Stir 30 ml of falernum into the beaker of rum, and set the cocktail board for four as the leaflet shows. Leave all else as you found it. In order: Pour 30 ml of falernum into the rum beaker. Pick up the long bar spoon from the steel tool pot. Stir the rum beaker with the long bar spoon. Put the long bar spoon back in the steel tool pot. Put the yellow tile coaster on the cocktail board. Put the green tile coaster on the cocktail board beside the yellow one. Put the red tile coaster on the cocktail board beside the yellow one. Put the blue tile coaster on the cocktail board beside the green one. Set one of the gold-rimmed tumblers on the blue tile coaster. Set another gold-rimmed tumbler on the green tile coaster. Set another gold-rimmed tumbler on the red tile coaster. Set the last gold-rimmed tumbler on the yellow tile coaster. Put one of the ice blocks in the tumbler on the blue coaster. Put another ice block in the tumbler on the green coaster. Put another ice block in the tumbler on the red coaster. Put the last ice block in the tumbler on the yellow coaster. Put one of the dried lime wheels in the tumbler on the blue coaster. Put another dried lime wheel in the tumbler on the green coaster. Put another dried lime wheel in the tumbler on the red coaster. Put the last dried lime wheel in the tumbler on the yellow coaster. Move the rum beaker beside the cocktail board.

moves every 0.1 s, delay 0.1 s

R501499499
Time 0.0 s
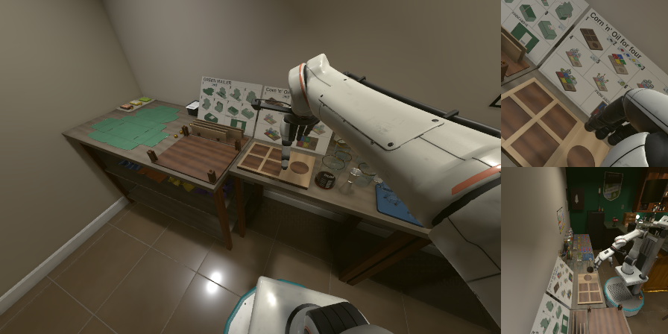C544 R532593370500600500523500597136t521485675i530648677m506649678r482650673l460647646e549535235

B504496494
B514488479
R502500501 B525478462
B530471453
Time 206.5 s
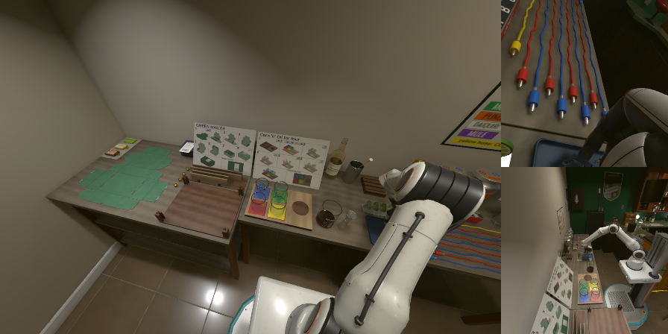C544 R676694349500600500577500436023t521535676i521596679m509562605r486557594l470555585e593568303

Rt500504500i500494500
Rt500502499i500496499r500500499
Rt501507498i501492498m500500497r500501496l500501497
Rt501512497i502488496m500499495r500500496l501500496
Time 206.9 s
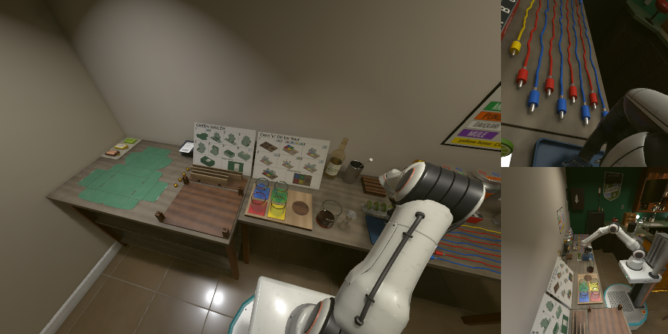C544 R676694349500600500577500436021t521536677i521594679m509562605r486557594l470555585e593568303

Rm500500495r500500496l501501496
R499497499t501513497m500500495r500500496l501501496
R499490499m500500495r500500496
R498480500r500500496l500501497
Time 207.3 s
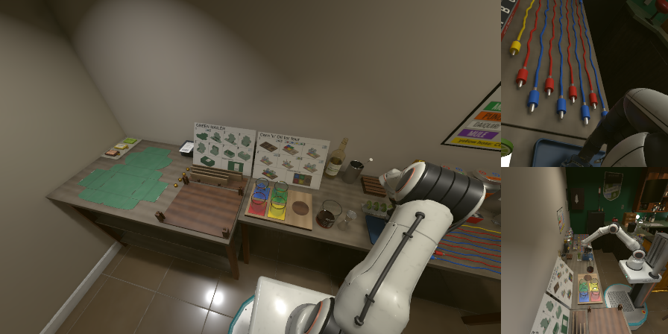C544 R676694349500600500577500436019t522536676i522592677m509562599r486557588l470557579e593568303

R493467501t501512498m500500496r500501496l500501497
R485458504500500499500m500500496r499501496l500501497
R469457508500499499500
R454464512499498500500m500500496r499501496l500501497
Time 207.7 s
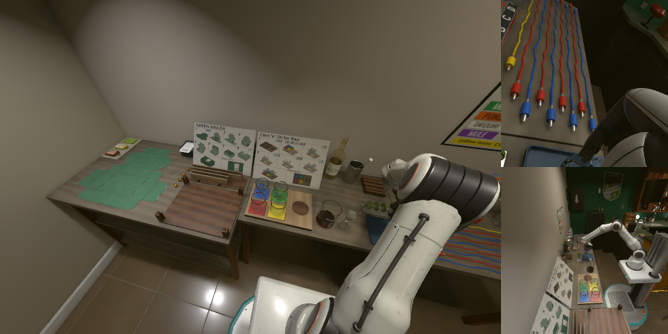C544 R671679351501600501577500437019t522537676i522593678m509562594r486558583l470558576e588561300

R446469515499497501500
R443472516499496502500m500501497r500502498l500501498
R443476515499495502500
R441477515499494502500m500502499r500502499
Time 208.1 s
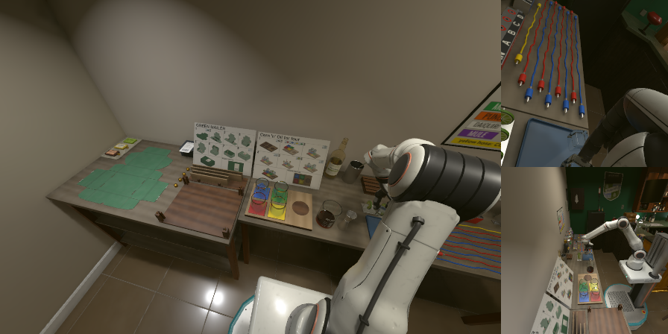C544 R652667356501600500580499440019t522537676i522593678m509562590r486559580l469559573e575551296

R440479514500493502500
R439481514500492502500
R439484513500490502500
R439486512499489502500
